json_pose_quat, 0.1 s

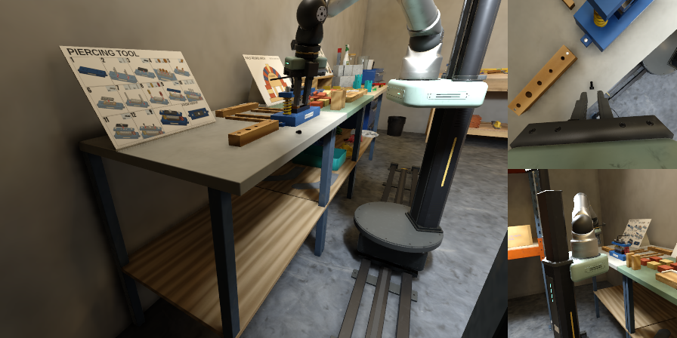R 527 459 925, 8 -15 -99, -87 -49 1, 18. Base. Camera 523 1250 1020, 18 -91 -38, -98 -18 -3
{"arm": {"position": [0.527, 0.459, 0.925], "rotation": [0.047, 0.861, -0.502, 0.072], "gripper": 0.018}, "base": [0.000, 0.000, 0.000]}

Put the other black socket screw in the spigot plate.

{"arm": {"position": [0.526, 0.465, 0.887], "rotation": [0.044, 0.856, -0.509, 0.076]}}
